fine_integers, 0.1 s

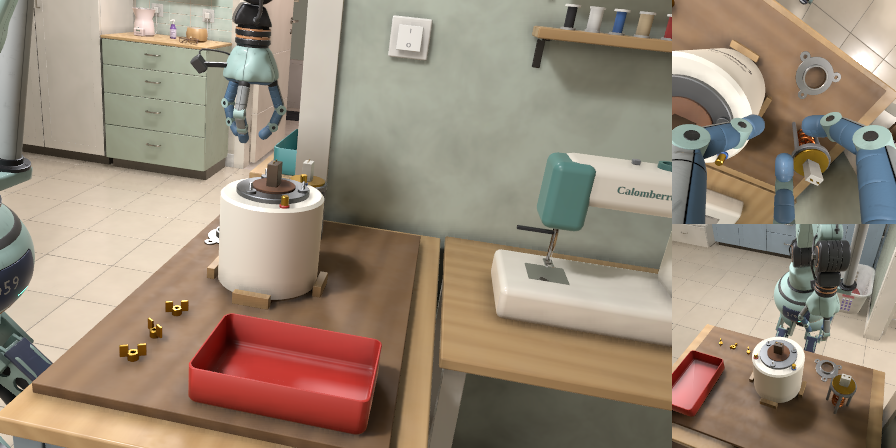R 408 178 247, 0 0 -100, -5 100 0, 38, tips 0 -28 145, 23 13 144, -23 13 144. Base. Camera 760 -838 494, -16 92 -36, 97 21 10
40849,17800,24699,836,-31394,-22,3839,0,-2848,14493,2334,1335,14431,-2256,1336,14431,0,0,0

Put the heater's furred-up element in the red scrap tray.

44245,13822,25500,426,-31435,104,4981,0,-3282,14729,2870,1671,14684,-2900,1684,14685,10,-7,-1
